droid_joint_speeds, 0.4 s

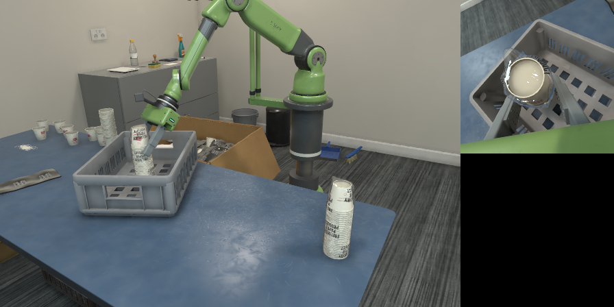R joints 32 51 95 115 18 40, 534 -270 140, 66 -14 -74, -21 -98 0, 51. Camera 1134 443 491, -76 -52 -38, -55 83 -3

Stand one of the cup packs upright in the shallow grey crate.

[0.01, 0.16, -0.04, 0.31, 0.09, -0.38, 0.54]
